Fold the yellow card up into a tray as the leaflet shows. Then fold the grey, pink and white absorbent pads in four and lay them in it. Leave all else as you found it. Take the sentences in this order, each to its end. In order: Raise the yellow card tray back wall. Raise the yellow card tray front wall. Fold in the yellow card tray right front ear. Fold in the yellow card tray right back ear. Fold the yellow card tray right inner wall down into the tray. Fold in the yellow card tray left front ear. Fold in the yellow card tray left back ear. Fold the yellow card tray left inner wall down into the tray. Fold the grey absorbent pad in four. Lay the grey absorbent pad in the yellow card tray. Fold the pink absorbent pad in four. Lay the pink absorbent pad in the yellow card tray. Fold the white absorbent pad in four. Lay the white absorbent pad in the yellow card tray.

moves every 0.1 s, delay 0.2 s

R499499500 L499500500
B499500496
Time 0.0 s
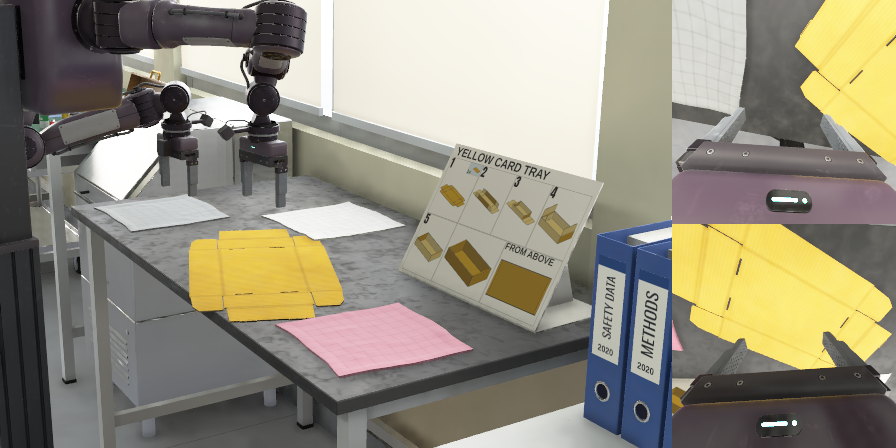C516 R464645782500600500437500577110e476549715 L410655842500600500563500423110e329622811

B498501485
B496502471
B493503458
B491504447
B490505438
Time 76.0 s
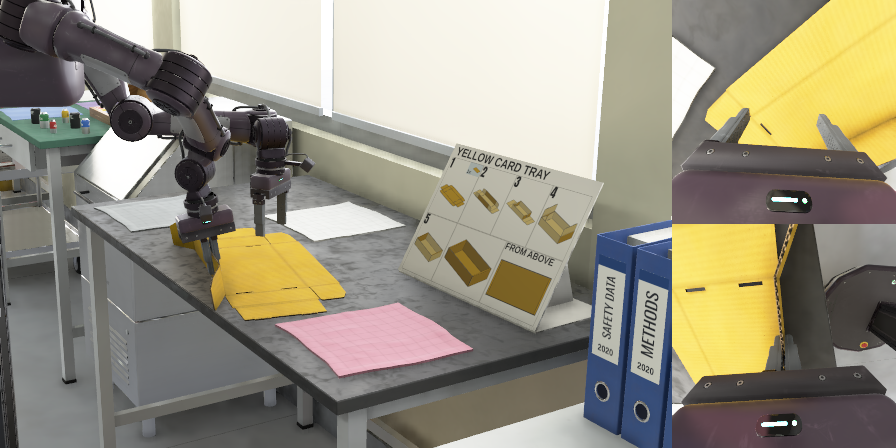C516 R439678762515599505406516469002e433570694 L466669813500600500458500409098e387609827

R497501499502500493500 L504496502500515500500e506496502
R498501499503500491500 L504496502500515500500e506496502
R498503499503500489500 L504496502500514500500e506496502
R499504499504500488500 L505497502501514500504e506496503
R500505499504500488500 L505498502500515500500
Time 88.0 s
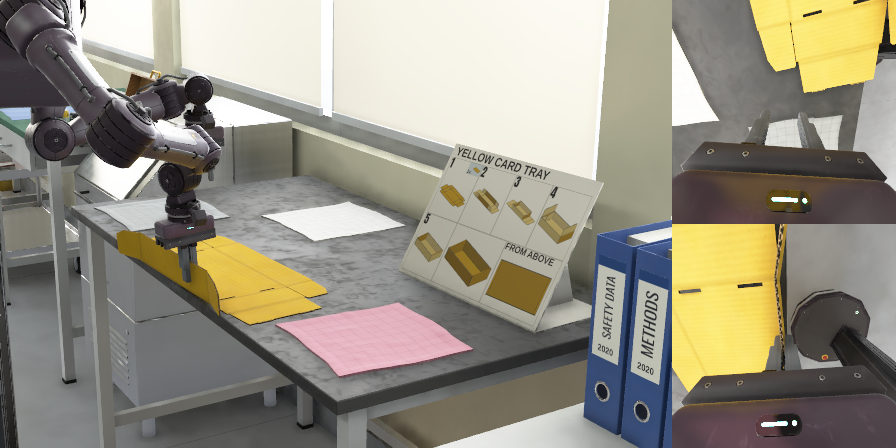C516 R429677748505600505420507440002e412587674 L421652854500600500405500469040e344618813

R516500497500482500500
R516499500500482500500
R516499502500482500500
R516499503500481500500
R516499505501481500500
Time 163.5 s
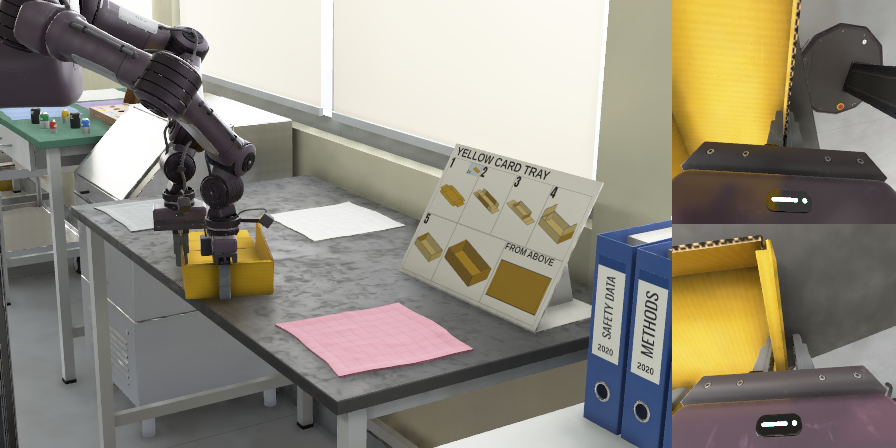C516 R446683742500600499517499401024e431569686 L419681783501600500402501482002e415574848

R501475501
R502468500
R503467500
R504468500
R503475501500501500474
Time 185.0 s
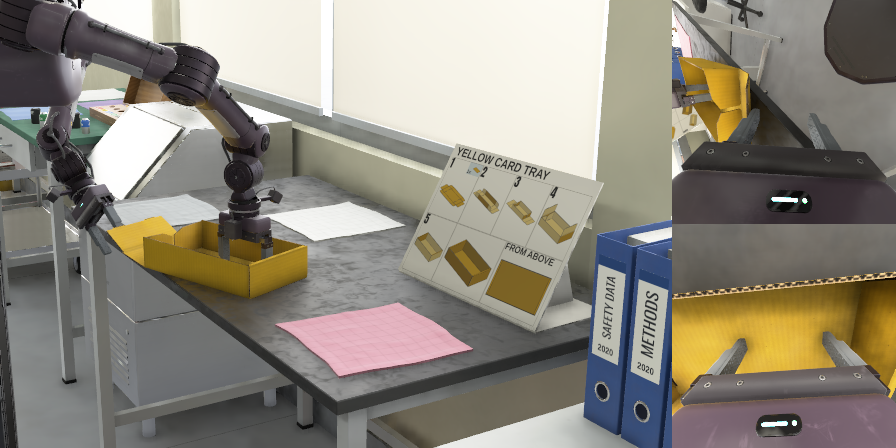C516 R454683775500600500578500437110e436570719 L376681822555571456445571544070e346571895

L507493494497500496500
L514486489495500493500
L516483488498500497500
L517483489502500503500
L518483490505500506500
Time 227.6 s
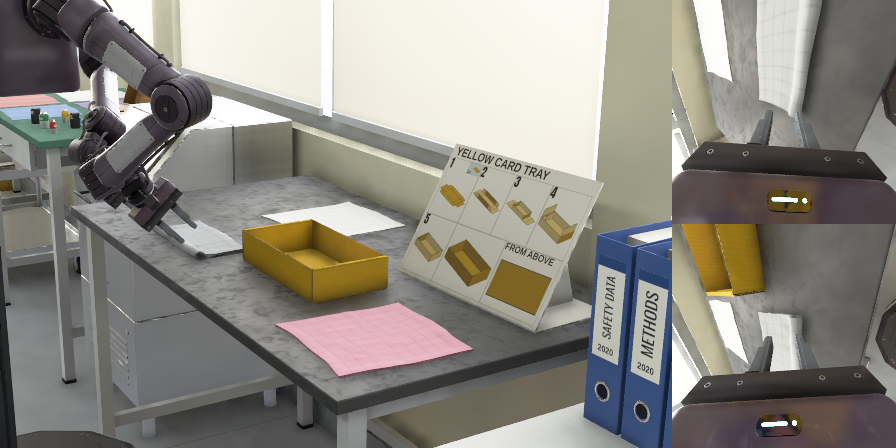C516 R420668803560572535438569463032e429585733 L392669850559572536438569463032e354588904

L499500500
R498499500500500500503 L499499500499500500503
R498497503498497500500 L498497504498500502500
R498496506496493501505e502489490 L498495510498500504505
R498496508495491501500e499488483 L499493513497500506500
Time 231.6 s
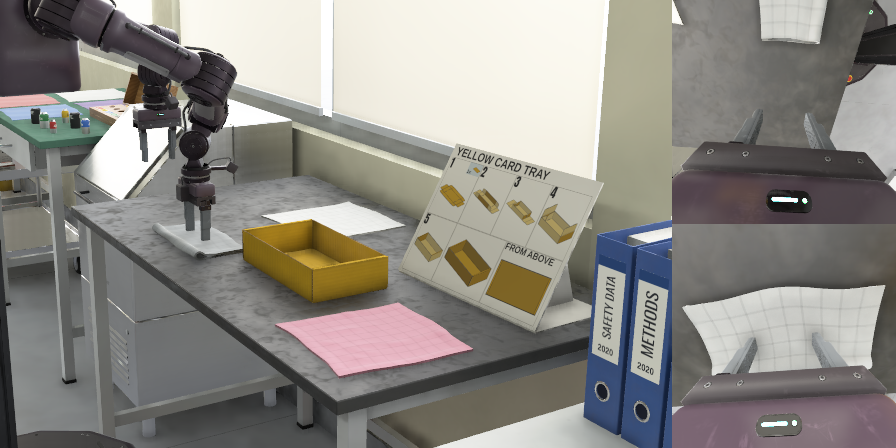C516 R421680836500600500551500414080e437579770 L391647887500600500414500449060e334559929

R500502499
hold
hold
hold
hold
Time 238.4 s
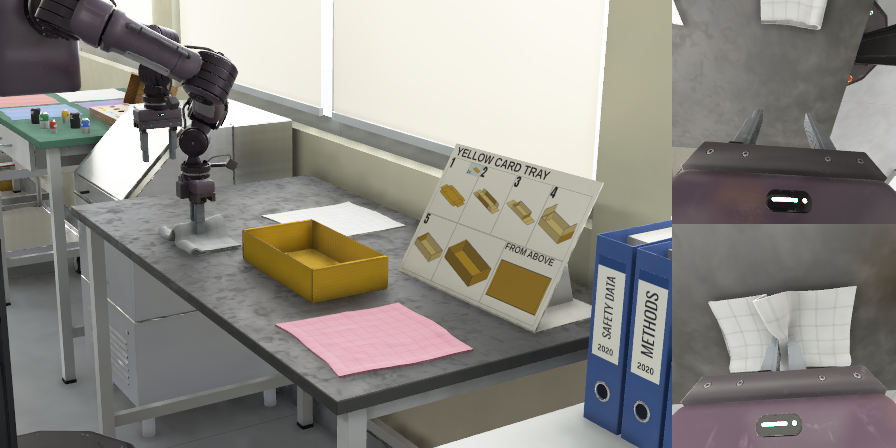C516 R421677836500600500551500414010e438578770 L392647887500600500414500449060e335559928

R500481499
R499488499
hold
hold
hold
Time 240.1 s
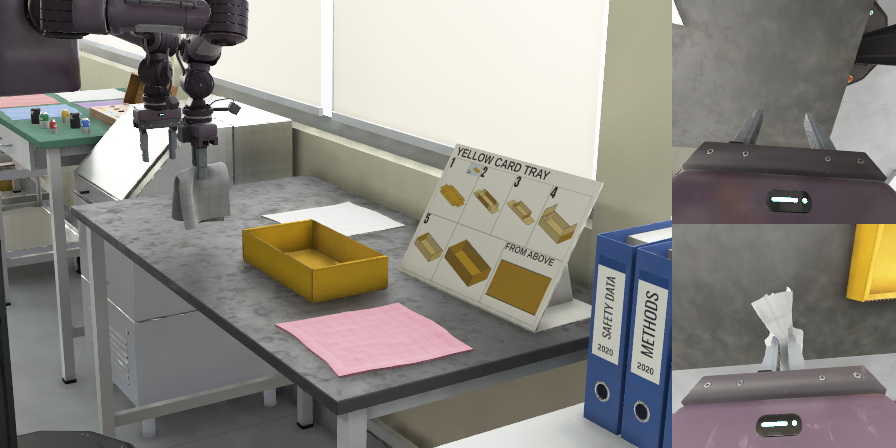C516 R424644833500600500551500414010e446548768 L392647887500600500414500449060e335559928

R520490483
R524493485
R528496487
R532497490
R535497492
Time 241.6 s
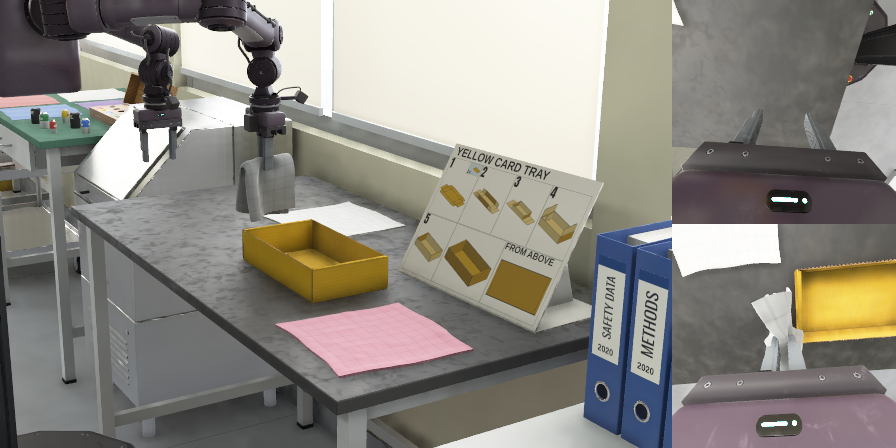C516 R462636820500600500551500414010e446540753 L392647887500600500414500449060e335559929

hold
hold
hold
hold
hold
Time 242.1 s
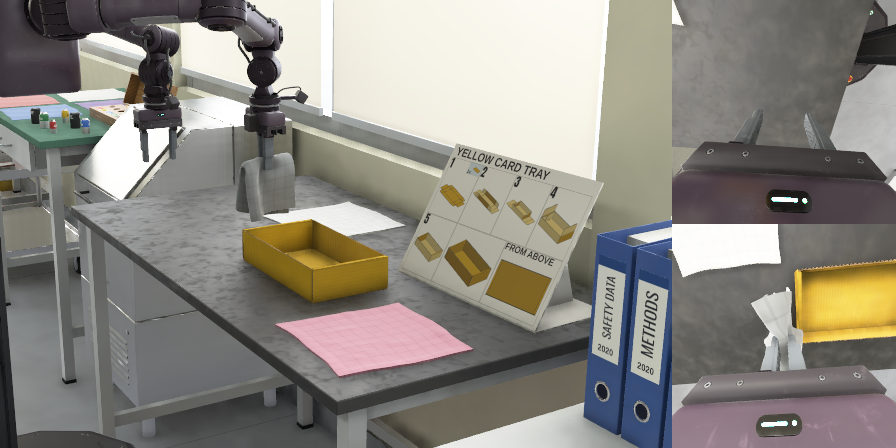C516 R463636820500600500551500414010e446540753 L392647887500600500414500449060e335559929

hold
hold
hold
hold
hold
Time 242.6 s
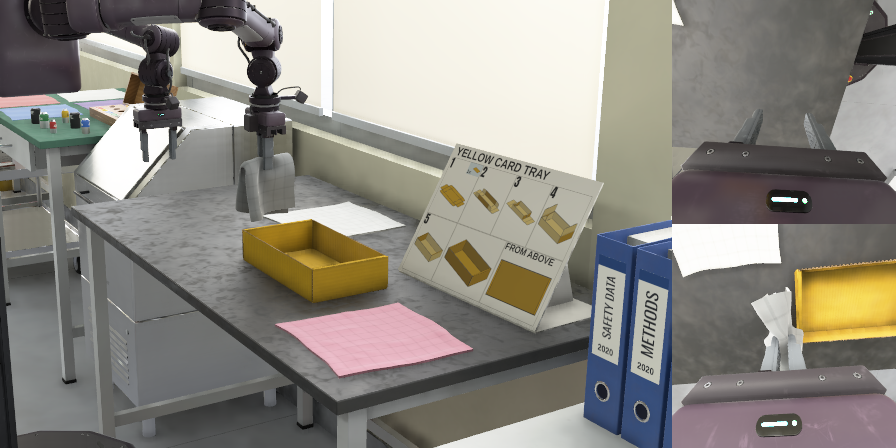C516 R462636820500600500551500414010e446540753 L392647887500600500414500449060e335559929

hold
hold
hold
hold
R500503501505500503500
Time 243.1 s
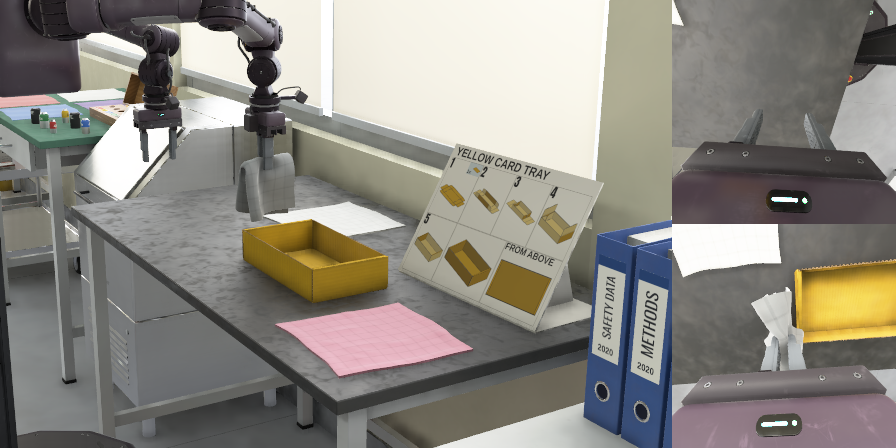C516 R462636820500600500551500414010e446540753 L392647887500600500414500449060e335559929

R502508502510500506500
R503512500513500507500e497509482
R503513499514500508500
R503513495514500508500
R504514492513500507500
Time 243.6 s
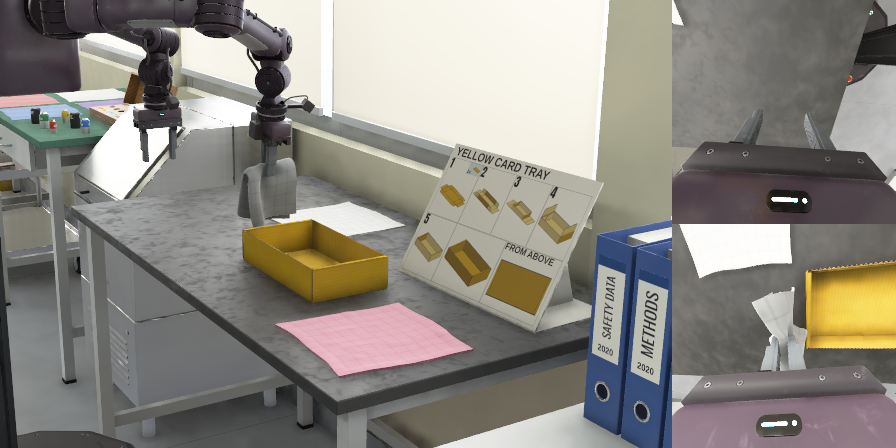C516 R464640821491598515550517415010e445543747 L392647887500600500414500449060e335559928

R506513489512500506500
R507512486511500506500
R508511483510500505500
R509509481509500505500
R510508480507500504500
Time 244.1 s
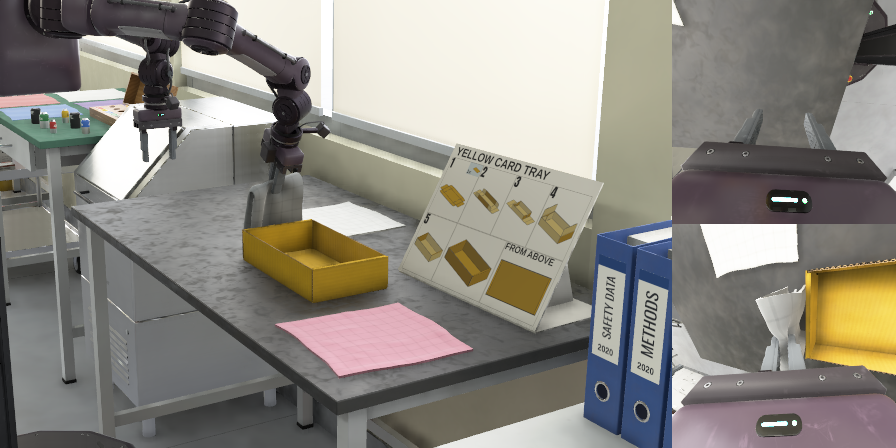C516 R467648815478591536546542422010e442549736 L392647887500600500414500449060e335559928

R510508480506500503500
R509508481506501503500
R509507483506501503500
R509508483505500503500
R509509483504500503500
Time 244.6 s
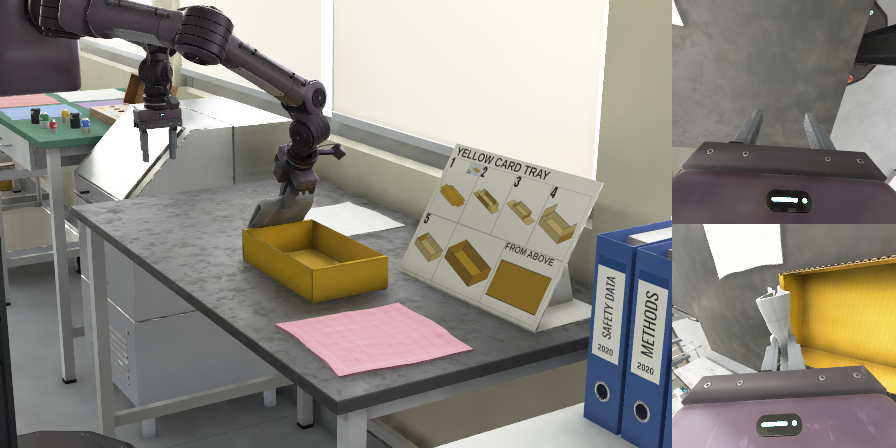C516 R474653804472583548542556428010e440553731 L392647887500600500414500449060e335559928

R507510484504500502500
R507511485503500502500
R507512486503500502500
R507513487503500501500
R505515487502500501500
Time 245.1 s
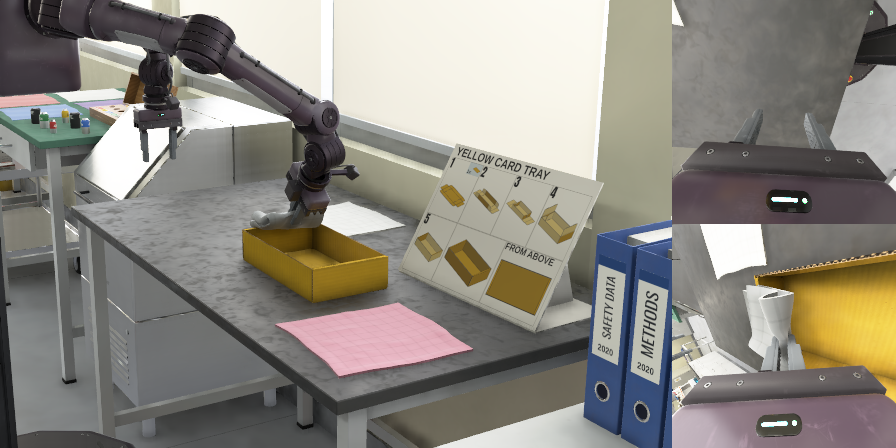C516 R479659795468578554539563433010e440557734 L392647887500600500414500449060e335559928

R504515490502500501500
R504515491502500501500
R503515491502500501500
R502515493
R502515494502501500500
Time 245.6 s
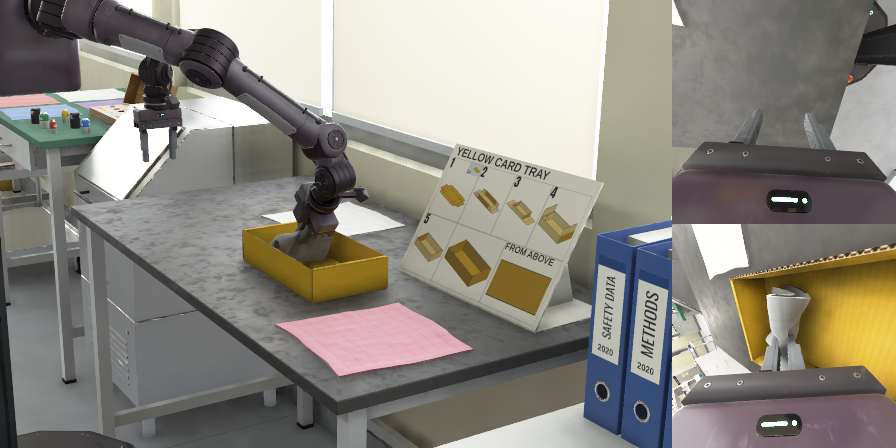C516 R483668789466575557538567436010e441565741 L392647887500600500414500449060e335559928

R502513495502501501500
R501512495
R501510497501500500500
R499507498
R498503500501500500500
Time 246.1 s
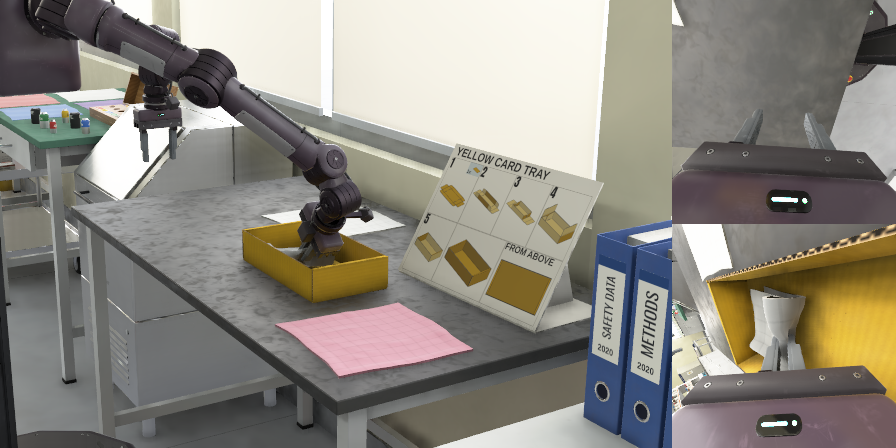C516 R485677786465573559537569437010e439576750 L392647887500600500414500449060e335559928

hold
R497498500
hold
hold
hold
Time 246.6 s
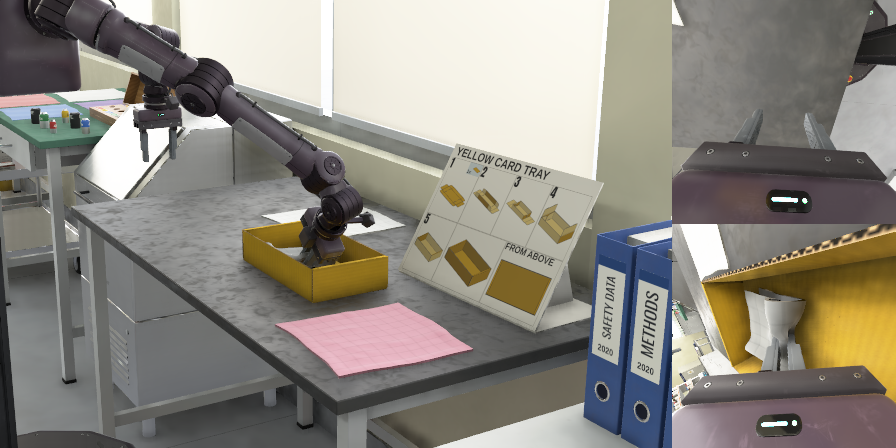C516 R485678785465572560537569438010e437580754 L392647887500600500414500449060e335559928

hold
R496498500
R495497500
hold
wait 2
R498498501500500500527
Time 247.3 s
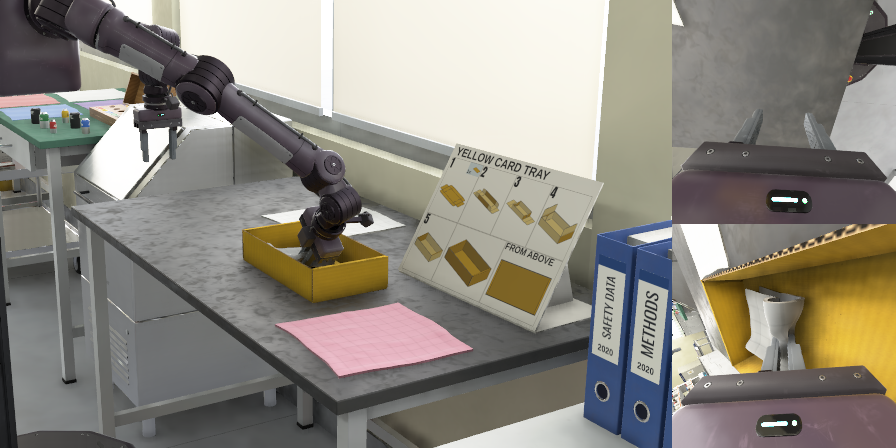C516 R485678785465572560537569438010e437579752 L392647887500600500414500449060e335559928

R497497502
R496496502
R497495502
R496494503
R496492502
R499490497
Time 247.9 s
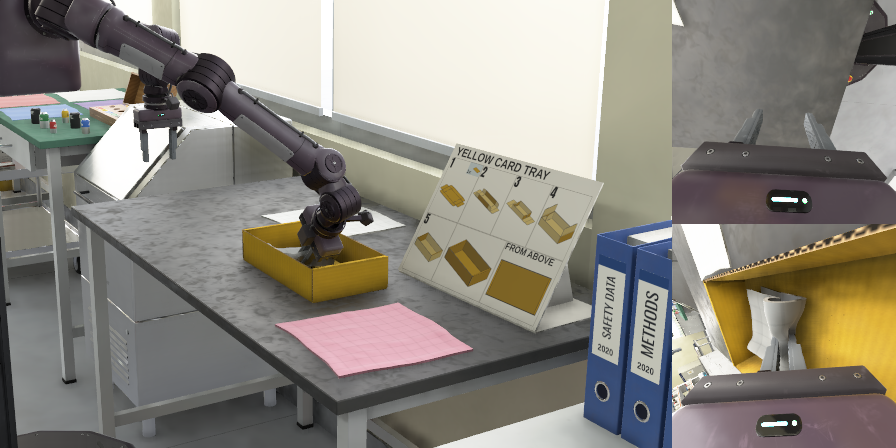C516 R485677786465572560537569438018e438578752 L392647887500600500414500449060e335559928

R501487493
R504484489
R506481487
R505477487
R504477489
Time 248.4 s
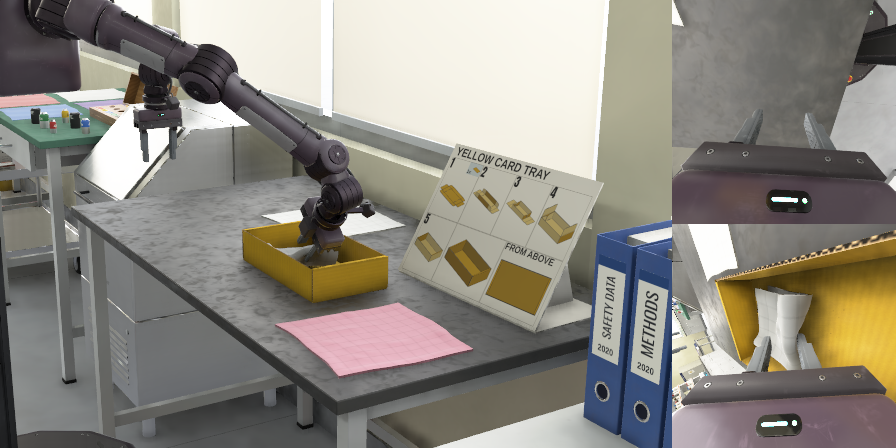C516 R486672784465572560537569438037e440573748 L392647887500600500414500449060e335559928

R502485493
R499494498
hold
hold
hold
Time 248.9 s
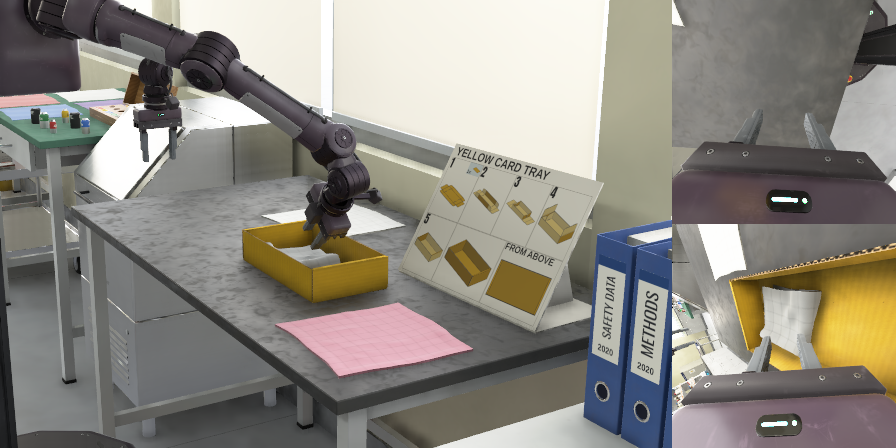C516 R489664779465572560537569438037e441567744 L392647887500600500414500449060e335559928

hold
hold
R498499501
hold
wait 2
R497490500498503500506 L503500495e509498498
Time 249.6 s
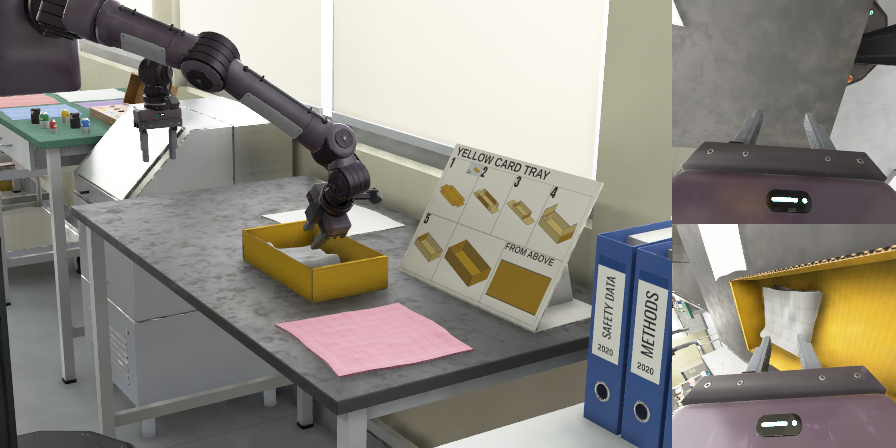C516 R489664779465572560537570438037e441567744 L392647887500600500414500449060e335559928

R496482501497506501513 L507502489e517494496
R495477501496508501500 L510502485e524491493
R494475501495509502521 L512502483e525491492
R493474502494510502500 L513503482e526492490
R492477503494510502515 L514503481e527492488
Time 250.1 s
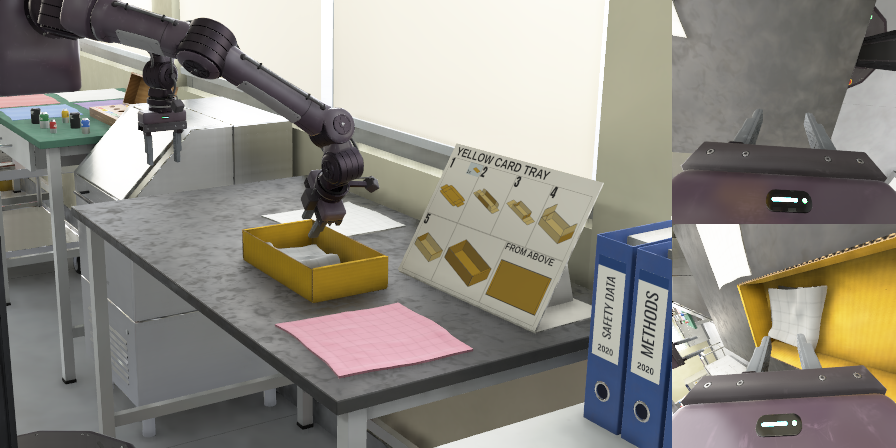C516 R488656779470575559529566431038e440560735 L396648882500600500414500449060e341556927

R492482504494510502500 L515503480e527499485
R492488504494511501500 L516504479e525504484
R492494505494511501500 L516504478
R490498505494511502500 L516503478
R489500507493512502500 L515503479
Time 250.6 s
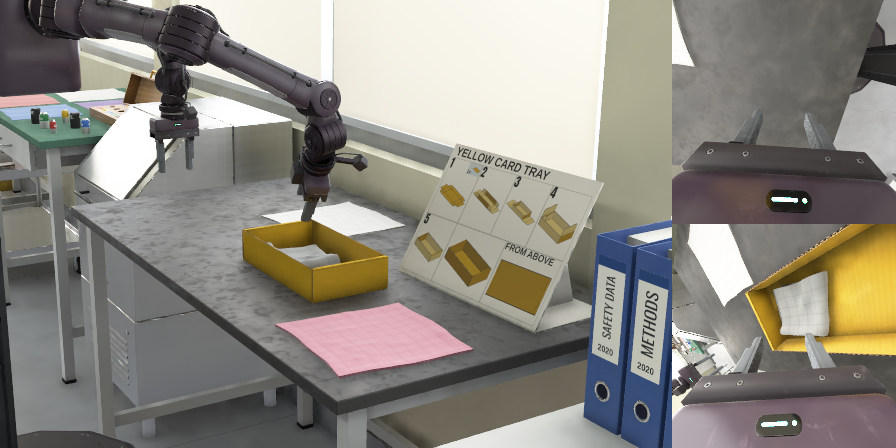C516 R484647781480581555512558420060e434552721 L405650871500600501414500449060e355554920

R487501508493513502500 L515504480
R486500510493514502500 L513503481
R485501510492514502500 L512503483
R483501511492515502500 L510502486
R482501512492515502500 L508501489
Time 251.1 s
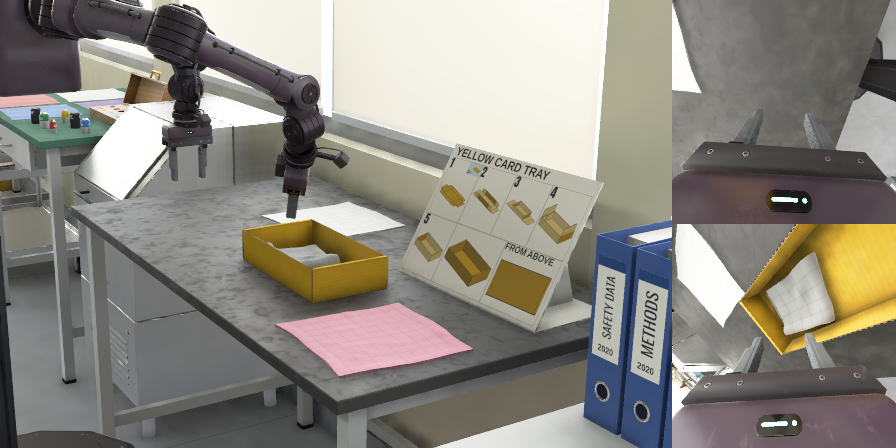C516 R478648785489587548488547412060e430551714 L414652859500600500414500449060e366557910

R482501512492515502500 L504500494
R481502513491515502500 L500500498
R480502514491515502500
R480501514492515502500
R480502513492515502500
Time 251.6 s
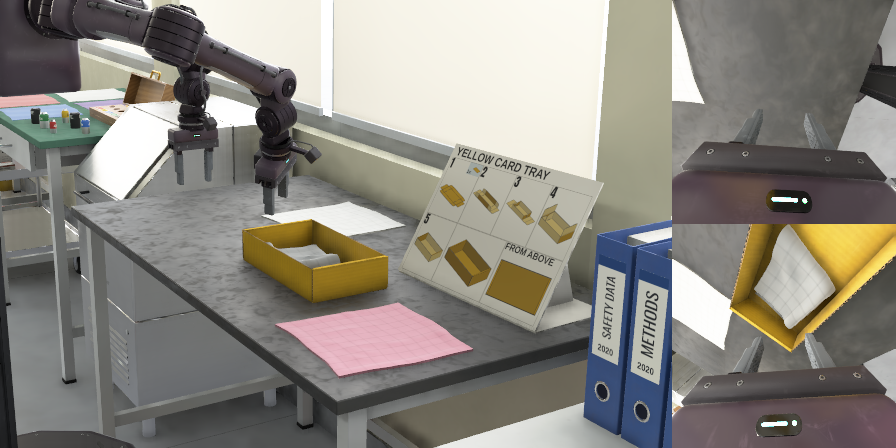C516 R469649792498594535461531413060e429552713 L418653855500600501414500449060e371559905

R479502513491515502500
R480502514492515502500
R481502513492514502500
R481501513492513503500e514504524
R481501513493513502500e513503524
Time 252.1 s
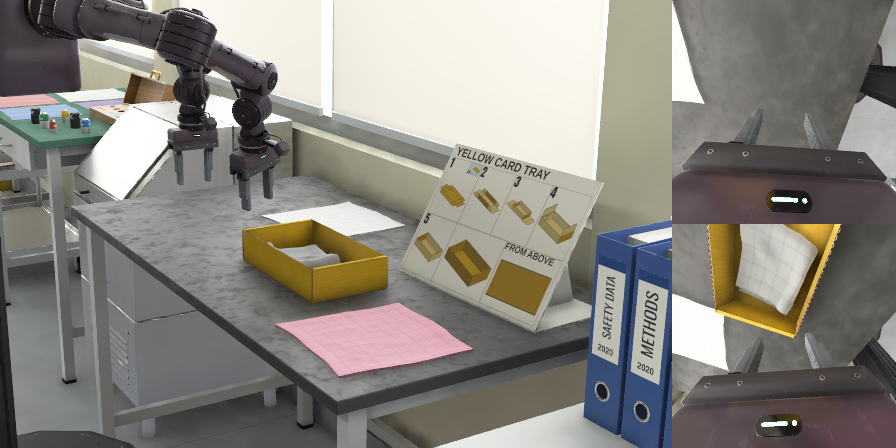C516 R458651799502598519436516425060e434554720 L417653855500600500414500449060e371559905

R482501512494512502500e511504523
R483501510494511502500e510504523 L499499500
R484501510494510501500
R486501509495508501500
R488501508496507501500
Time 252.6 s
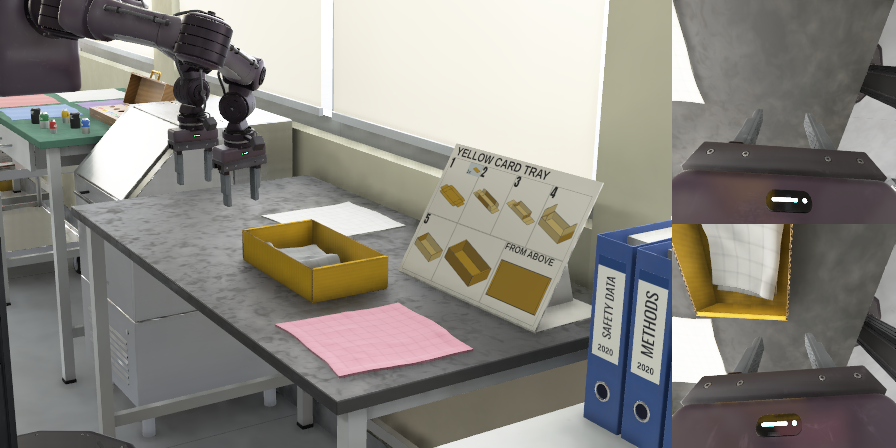C516 R449652805501600506420505441060e440556731 L418653855500600500414500449060e371559905

R490501507496506501500
R493500504
hold
R498499499500500500500
hold
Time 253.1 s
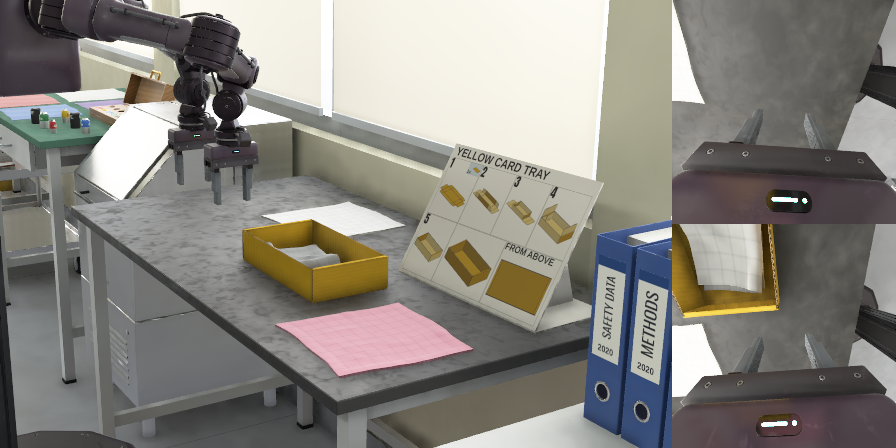C516 R444653809500600500414500449060e442558740 L418653855500600500414500449060e371559905

R499500500
hold
L498500502
hold
hold
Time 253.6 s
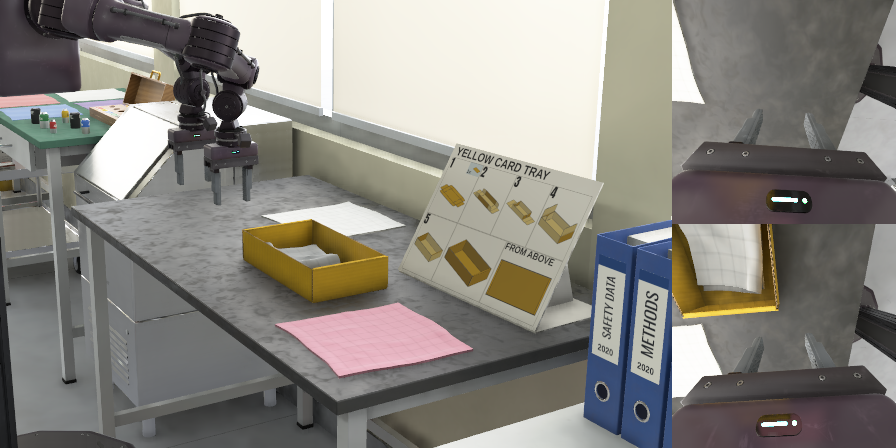C516 R445653809500600500414500449060e442558740 L418653855500600500414500449060e371559905

L498499501
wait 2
B500499500
B500495500
B501490500
B501484499
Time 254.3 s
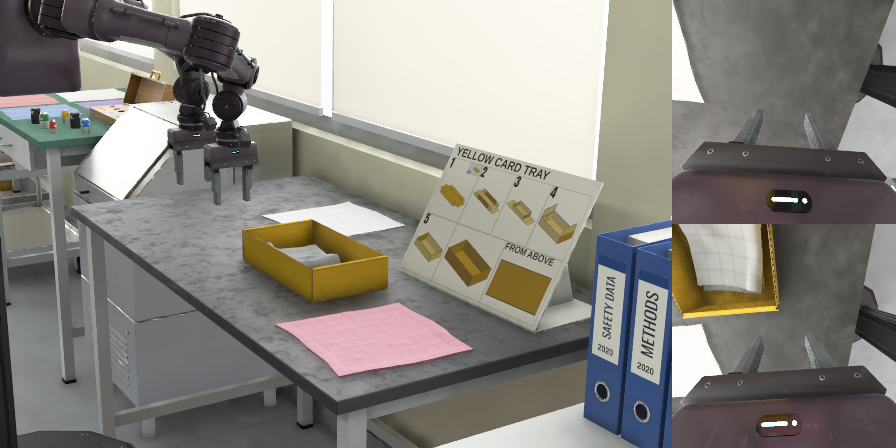C516 R445653809500600500414500449060e442558740 L417653855500600500414500449060e370559905

B501479499
B501474499
B501469498
B502465498
R499499499 B502461498
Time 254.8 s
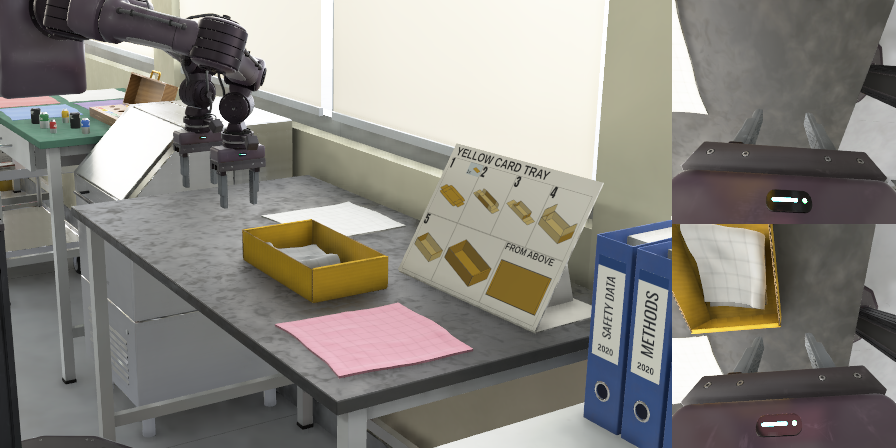C516 R450653801500600500414500449060e447558731 L423653847500600500414500449060e376559897

B502457498
B502453498
B503450498
B503447497
B503444497
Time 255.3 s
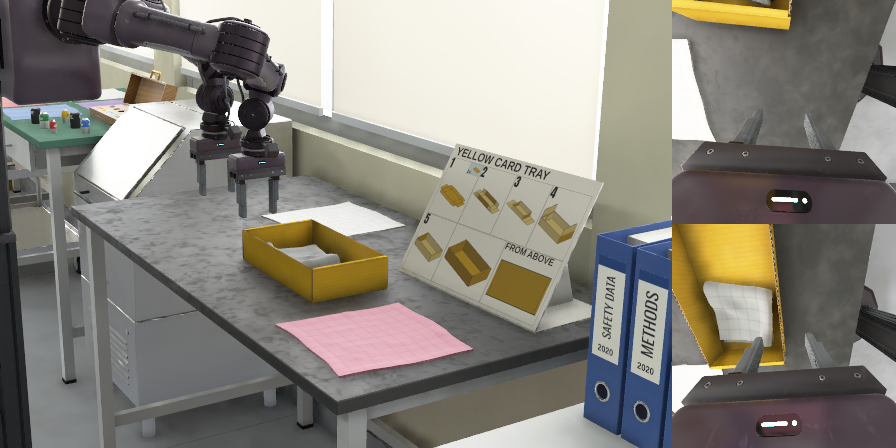C516 R462653780500600500414500450060e459558711 L436653828500600500413500450060e389559878

B503442497
B503441498
B503440497
B503439497
B503438497
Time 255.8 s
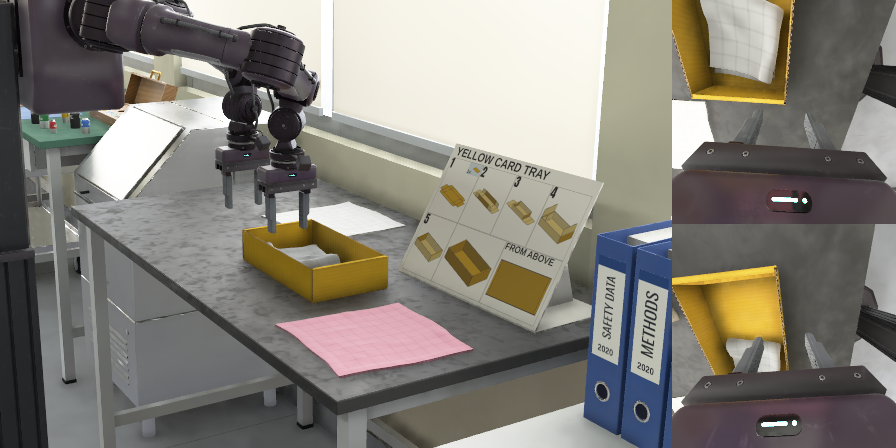C516 R479653752500600500413500451060e476558683 L453653800500600500413500451060e407559851

B503438497
B503439497
B503440497
B503442497
B503444498
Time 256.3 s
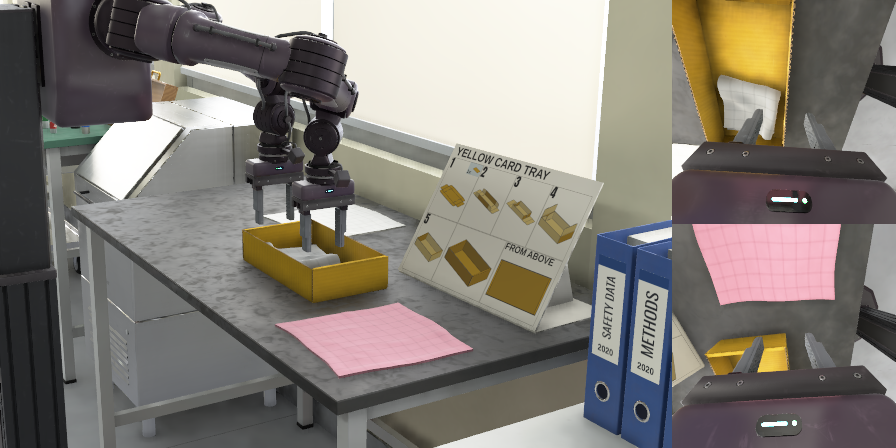C516 R498653721500600500412500452060e493558653 L472653769500600501412500452060e427559821

B502446498
B502449497
L498499500 B503452497
B503456498
B502460499
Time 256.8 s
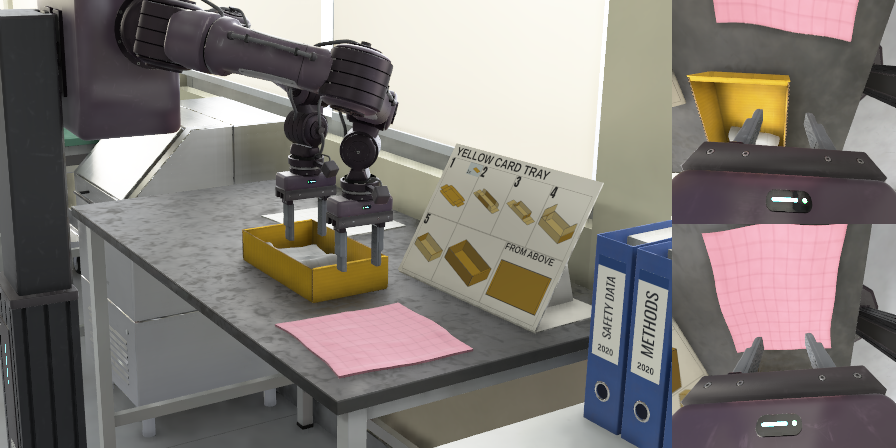C516 R514653694500600500412500453060e509558625 L489653741500600501412500453060e444559794

B501464499
B501468498
B502472498
B501477499
B501483500
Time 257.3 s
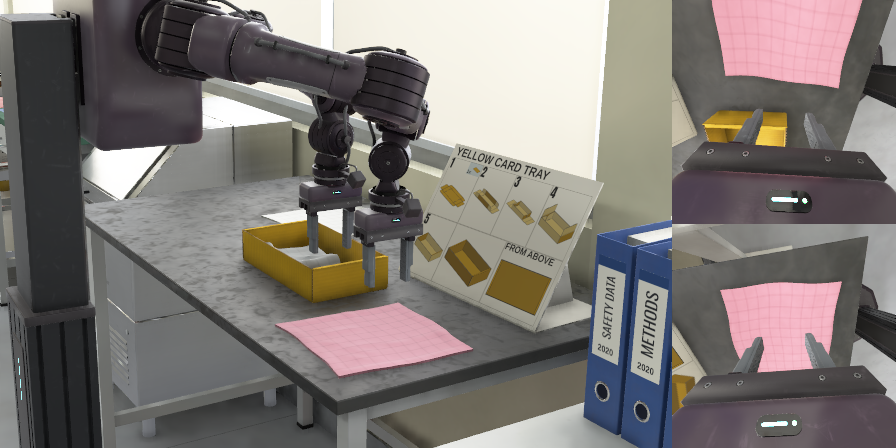C516 R525653674500600500412500453060e519558606 L500653722500600501412500453060e456559775

B501489500
B500494499
hold
hold
hold
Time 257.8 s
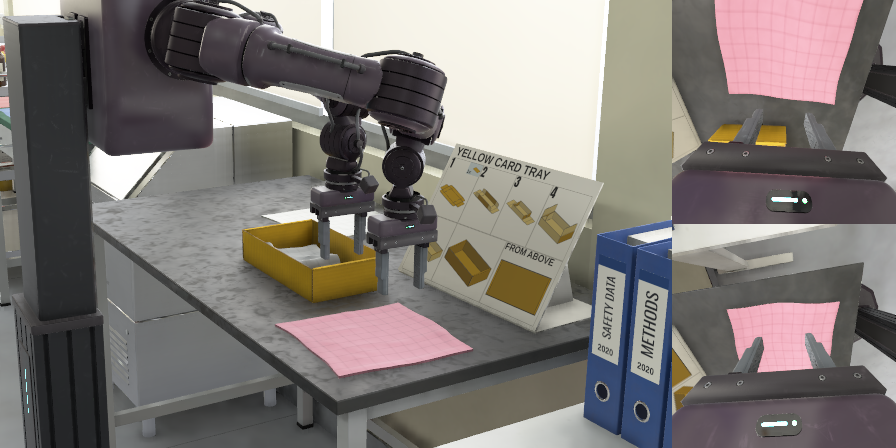C516 R530653666500600500412500453060e524558598 L505653714500600501411500454060e460559767

hold
hold
R500509499 L499509499
R500520499 L499520499
R500526499 L500526500
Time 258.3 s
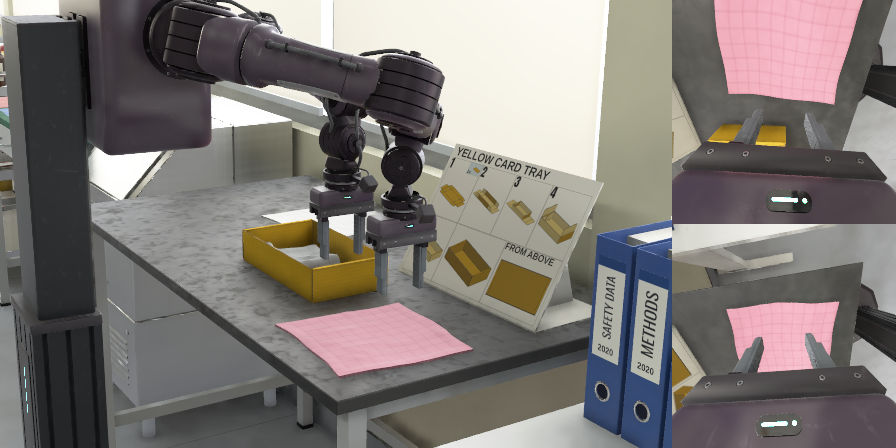C516 R529653666500600500411500453060e523558598 L505653714500600500411500454060e461559767

R501527500 L501527500
R502528499 L500528499
R502528498 L499528498
R501526499 L500526498
R500524499 L500524500
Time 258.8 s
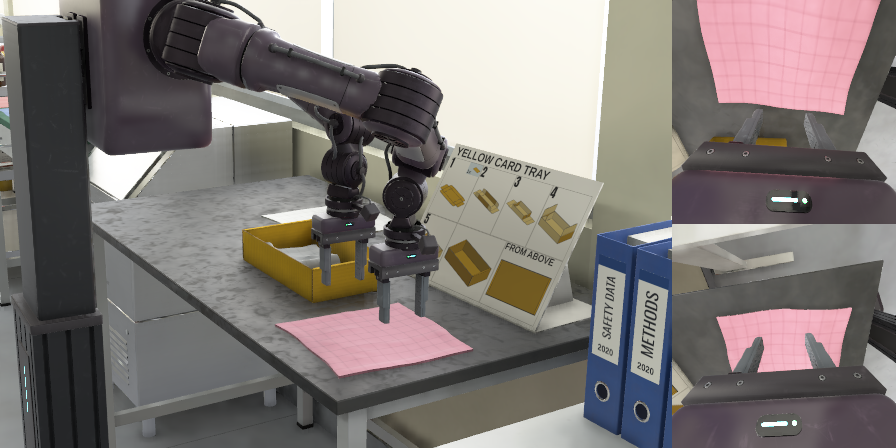C516 R531667665500600500411500454060e523564600 L505667714500600501411500454060e461566763

R500520499 L500520500
R500516500 L499516500
R500512500500501500500 L498512500
R498509500 L499509500
R498505500e501501505 L499506500
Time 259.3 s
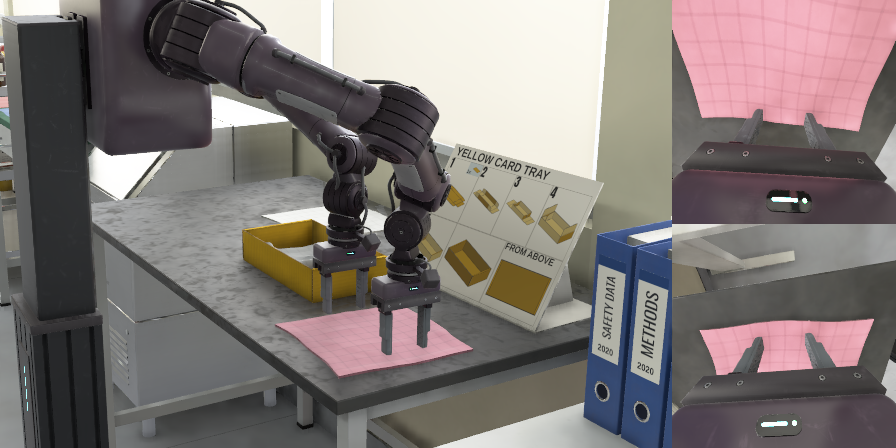C516 R532680665500600500411500453060e522570603 L506680713500600501411500454060e461573758

R499503500e502499506 L499503500
Re501500504
R499501500 L498501500
hold
hold
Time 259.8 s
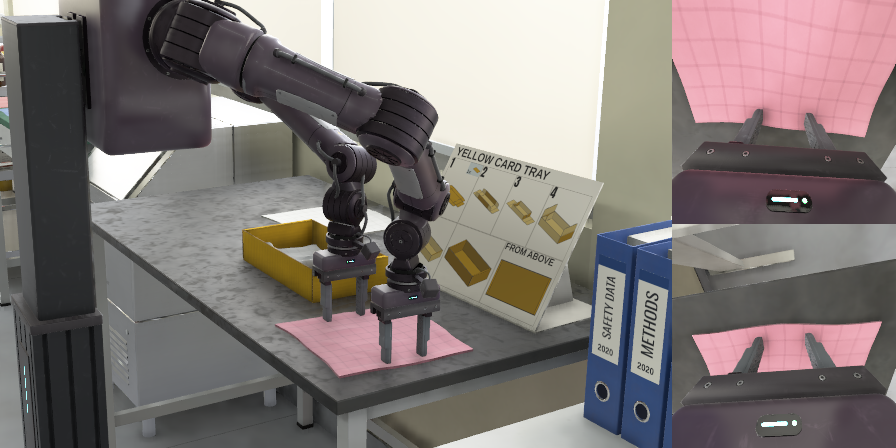C516 R531683665500600500411500454060e522571604 L506683713500600501411500454060e461575757

R499500500500500500490 L499501500499500500490
R499501500500500500490 L499501500499500500490
R499501500500500500490 L498501501500500500490
hold
hold
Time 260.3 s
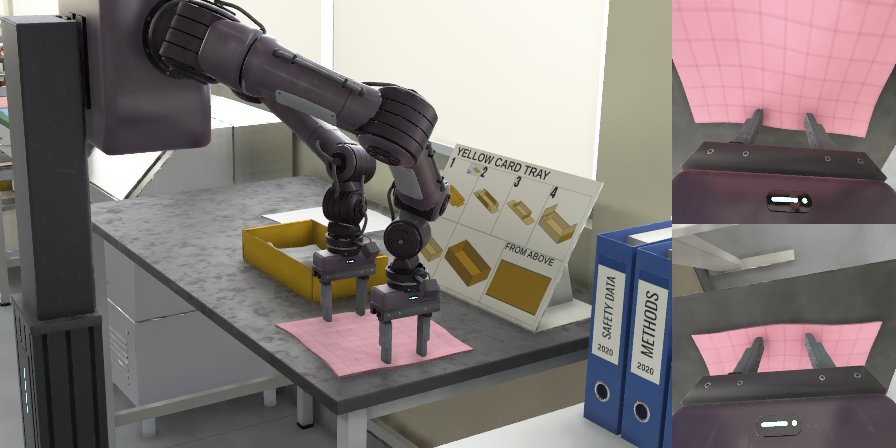C516 R531683665500600500411500454053e522571605 L506683713500600500411500454060e461575757

L499501500500500500490
R499501500500500499492
hold
R499501500500500500500
hold
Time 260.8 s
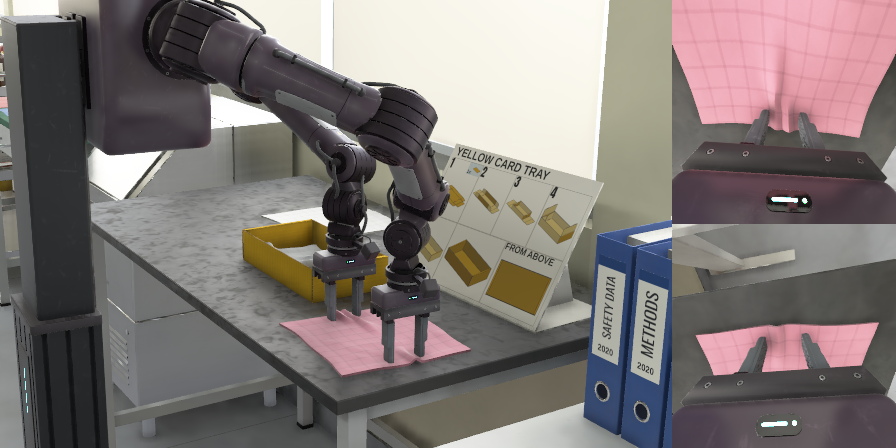C516 R532683665500600500411500454050e522571604 L506683713500600500411500454042e461575757

hold
R499501500500500500490 L498501501500500500490
R499501500500500500490 L498501501500500500490
L498501501500500500490
hold
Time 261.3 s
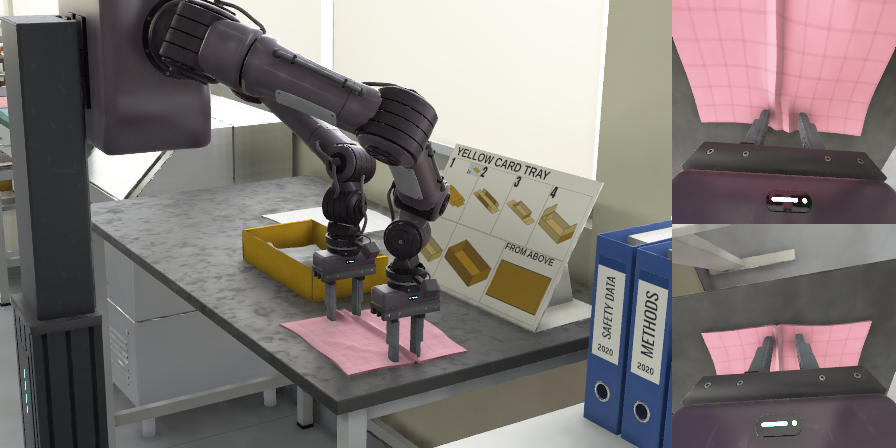C516 R532683665500600500411500454032e522571605 L506683713500600500411500454042e461575757

hold
hold
R498501499500500500492 L499501501500500500493
hold
hold
hold
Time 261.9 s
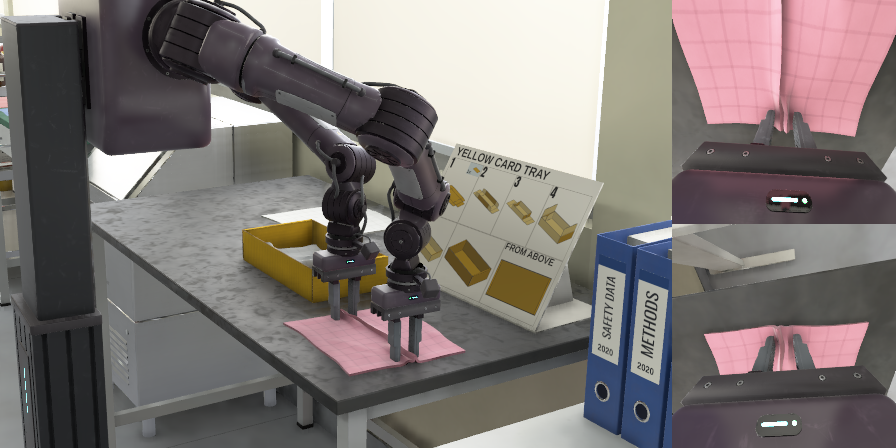C516 R532683665500600500411500454025e522571604 L506683713500600500411501454025e461575757

R499501500500500500491 L498501500500500500490
L498501500500500500490
hold
hold
R499502499500500500493 L498501501500500501493
hold
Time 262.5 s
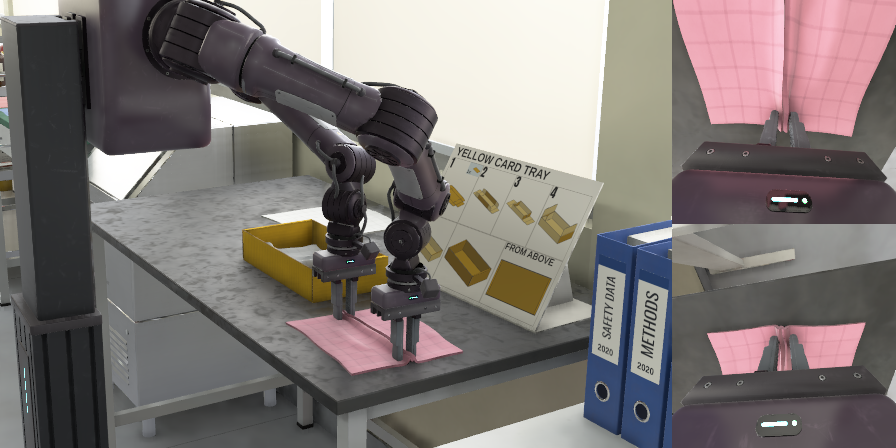C516 R532683665500600500411500454016e522571604 L506683713501600500411501454015e461575757

hold
hold
R499502499499500500495
R499502499499500500495
L499502501
hold
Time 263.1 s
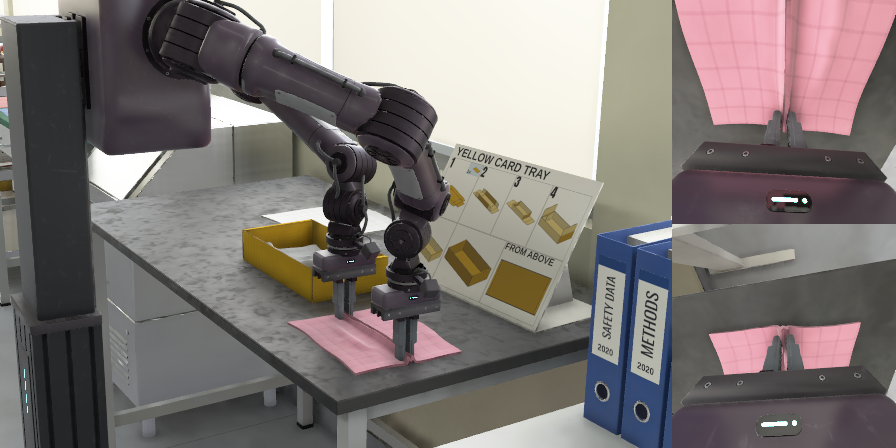C516 R532683665500600500411500454007e522571605 L506683713500600500411500454009e461575757

hold
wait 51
R499494500 L498494501e502494502
R498485499 L498485501
R499478500 L499478501
R498474500 L498474500
